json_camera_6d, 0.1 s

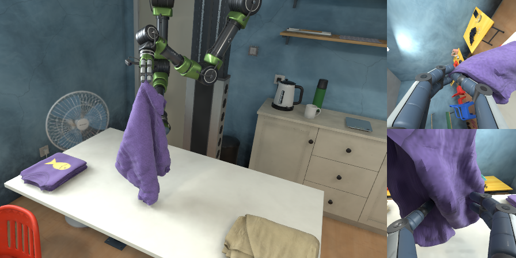R -197 63 1202, -38 56 -74, -93 -22 30, 68, tips 0 -43 145, 12 42 146, -12 42 146. L -177 -183 1047, 10 68 -72, -11 73 68, 0, tips 0 6 145, 12 -3 148, -12 -4 146. Base. Camera 798, 7 -90 -42
{"right": {"position": [-0.197, 0.063, 1.202], "rotation": [-0.006, -0.800, -0.600, -0.926, -0.221, 0.304], "gripper": 0.068, "thumb": [0.000, -0.043, 0.145], "index": [0.012, 0.042, 0.146], "middle": [-0.012, 0.042, 0.146]}, "left": {"position": [-0.177, -0.183, 1.047], "rotation": [-0.990, -0.011, -0.142, -0.105, 0.730, 0.675], "gripper": 0.000, "thumb": [0.000, 0.006, 0.145], "index": [0.012, -0.003, 0.148], "middle": [-0.012, -0.004, 0.146]}, "base": [0.000, 0.000, 0.000]}

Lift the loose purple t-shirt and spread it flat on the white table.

{"right": {"position": [-0.198, 0.065, 1.200], "rotation": [-0.007, -0.798, -0.603, -0.926, -0.222, 0.305], "gripper": 0.068, "thumb": [0.000, -0.043, 0.145], "index": [0.012, 0.043, 0.146], "middle": [-0.012, 0.043, 0.146]}, "left": {"position": [-0.178, -0.183, 1.047], "rotation": [-0.990, -0.010, -0.142, -0.105, 0.731, 0.675], "gripper": 0.000, "thumb": [0.000, -0.021, 0.129], "index": [0.012, 0.020, 0.134], "middle": [-0.012, 0.016, 0.135]}, "base": [0.000, 0.000, 0.000]}
